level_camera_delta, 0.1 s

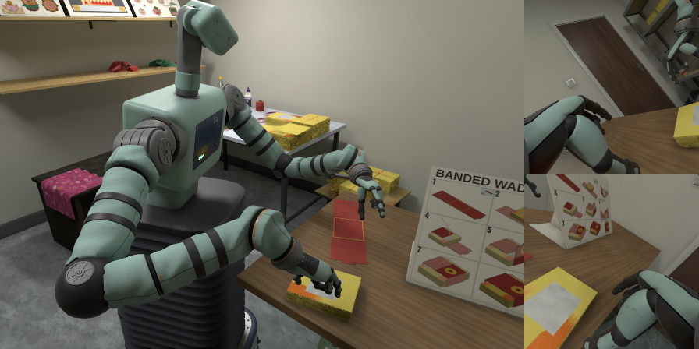R 119 504 529, 14 94 31, 91 0 -41, 48, tips 13 -2 104, 13 81 105, 5 37 62. L 290 462 744, 2 80 -60, -31 58 76, 48, tips 13 2 104, 13 -81 105, 5 -37 63. Base. Camera 602, 0 42 91, 100 -1 0

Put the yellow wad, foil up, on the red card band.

R499508499500500500499t500500500i500500500m500500500 L469505462506517494499t500500500i500500500m500500500 B500500500
